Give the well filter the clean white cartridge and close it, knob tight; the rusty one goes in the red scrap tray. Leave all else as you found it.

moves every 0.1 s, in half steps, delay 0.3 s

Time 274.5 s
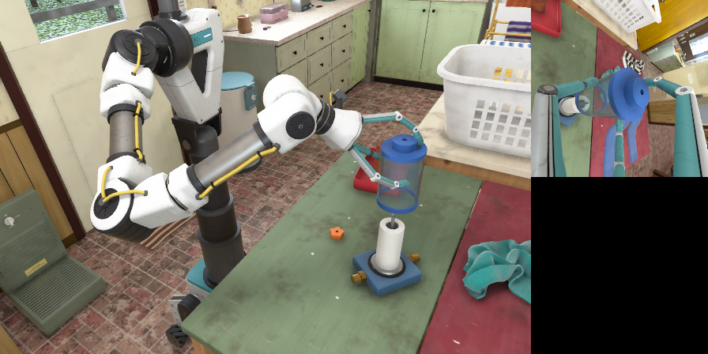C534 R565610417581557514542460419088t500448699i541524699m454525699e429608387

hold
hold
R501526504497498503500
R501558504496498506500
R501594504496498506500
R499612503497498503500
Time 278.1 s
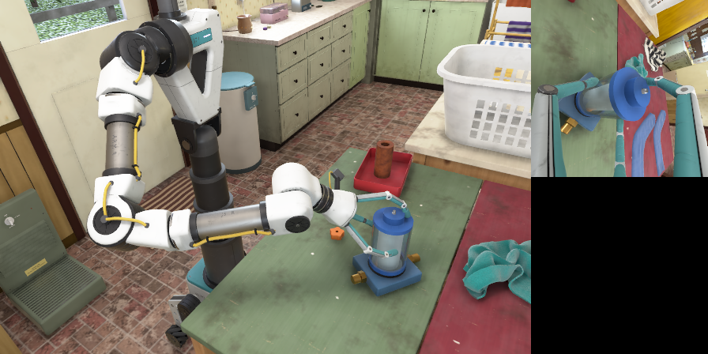C534 R565658417579559514544460420089t500449699i543525699m456527699e419623397

Rt499527497
Rt499527497
Rt499527497
Rt499527497m534472491
Rt499527497i471485496
Rt499527497
R499512503t499521498i478489498m526479495
R499504503t500507500i492496500m509493499
R499498503t500499500i500500501m499500500
R499496503t500499500i501500500m499500500
Rt500498500i501500500m499500500
R499496503t500498500i501501500m498500500
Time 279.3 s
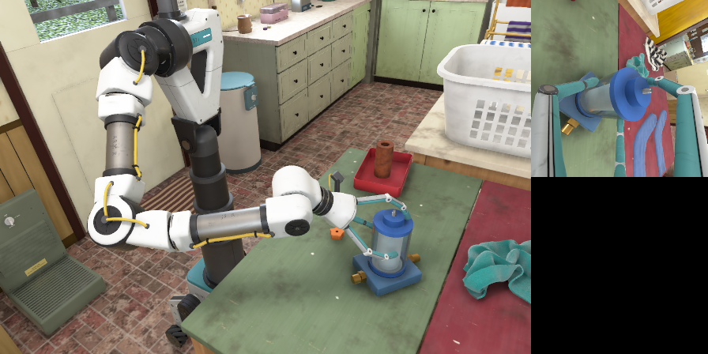C534 R565659417580559514544460420090t500449699i544526699m456528699e419623397

Rt500495500i505503500m495502500
Rt500490500i511506500m490504500
Rt500486500i513507500m488506500
Rm492503500
hold
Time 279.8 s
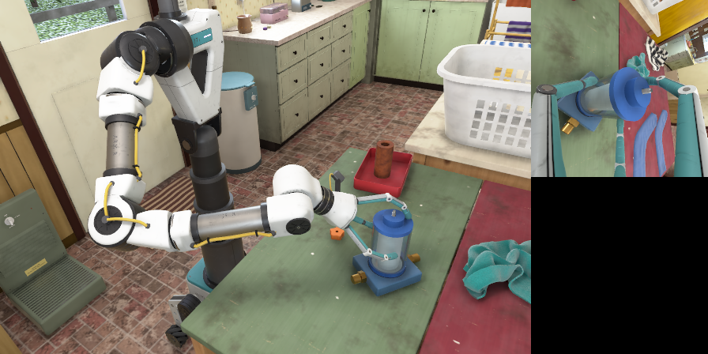C534 R565659417579560514544460420099t500444699i547528699m452530699e419623397

hold
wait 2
R490486502
R479476501
R465462498
R454452497
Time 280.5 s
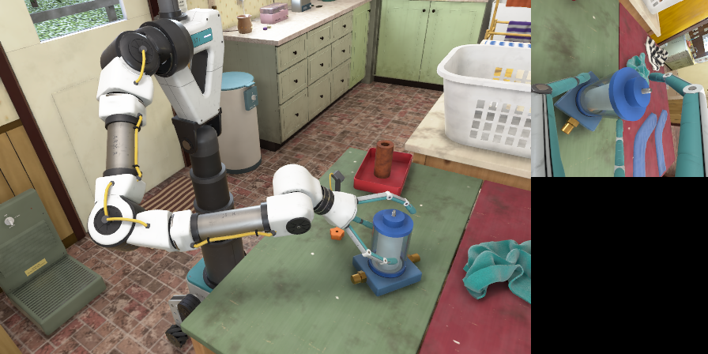C534 R565659417579560514544460420125t500431699i560535699m441534699e419623396

R440434492e443464478
R429424492
R442438493
R463462498
R488484502
